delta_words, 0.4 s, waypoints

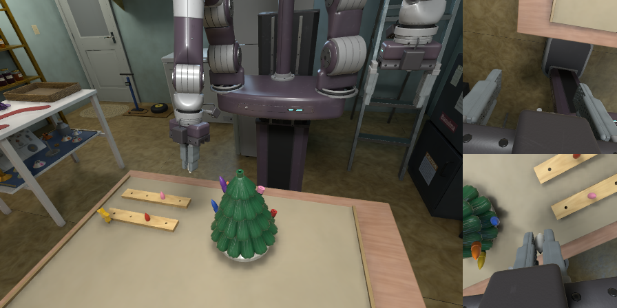R -140 374 514, -13 98 -15, -85 -3 52, 12. L 359 229 525, -1 100 1, -95 -1 30, 94. Base. Camera 1404, -4 56 83, 100 7 0

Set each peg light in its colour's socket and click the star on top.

R right 138 up 11 away 16 tipnear 8 cw 5 tipleft 4 close 12 L away 1 tipaway 0
